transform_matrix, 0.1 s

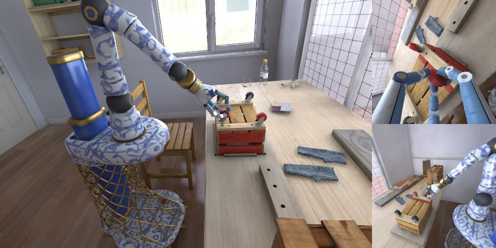R 495 93 981, 68 17 -71, -70 -16 -70, 21, tips 0 -17 146, 16 9 147, -17 10 146. Base. Camera 620 -635 1333, -34 81 -48, 94 33 -10
matrix: 0.234 -0.695 0.679 0.495 -0.972 -0.157 0.174 0.093 -0.014 -0.701 -0.713 0.981; gripper: 0.021; thumb: 0.000 -0.017 0.146; index: 0.016 0.009 0.147; middle: -0.017 0.010 0.146
base: 0.000 0.000 0.000

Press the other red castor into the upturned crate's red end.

matrix: 0.234 -0.695 0.679 0.496 -0.972 -0.158 0.174 0.093 -0.014 -0.701 -0.713 0.970; gripper: 0.005; thumb: 0.000 0.012 0.127; index: -0.024 -0.011 0.113; middle: 0.022 -0.011 0.113
